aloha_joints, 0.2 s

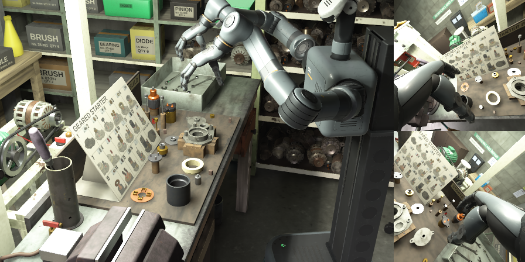R joints 44 91 -18 123 82 -81 46, 543 -301 1117, 0 0 -100, 100 0 0, 66, tips 17 5 124, 27 86 125, 6 88 125, -13 40 67. L joints 90 65 -51 120 79 -97 73, 535 87 1173, 0 0 -100, -100 0 0, 96, tips 17 13 122, 29 -106 123, 6 -107 125, -18 -107 121. Torso joints 589. Base. Camera 676 1584 1848, -7 -87 -49, -100 8 -1
[1.572, 1.138, -0.898, 2.100, 1.374, -1.689, 1.271, 1.00, 0.017, 0.013, 0.122, 0.029, -0.106, 0.123, 0.006, -0.107, 0.125, -0.018, -0.107, 0.121, 0.772, 1.595, -0.310, 2.153, 1.425, -1.418, 0.810, 0.69, 0.017, 0.005, 0.124, 0.027, 0.086, 0.125, 0.006, 0.088, 0.125, -0.013, 0.040, 0.067, 0.589, 0.000, 0.000, 0.000]

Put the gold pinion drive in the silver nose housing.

[1.573, 1.135, -0.899, 2.097, 1.373, -1.689, 1.271, 1.00, 0.017, 0.013, 0.122, 0.029, -0.106, 0.123, 0.006, -0.107, 0.125, -0.018, -0.107, 0.121, 0.836, 1.465, -0.440, 2.165, 1.276, -1.435, 0.890, 0.49, 0.017, 0.015, 0.124, 0.026, 0.075, 0.125, 0.006, 0.076, 0.125, -0.013, 0.040, 0.068, 0.589, 0.000, 0.000, 0.000]
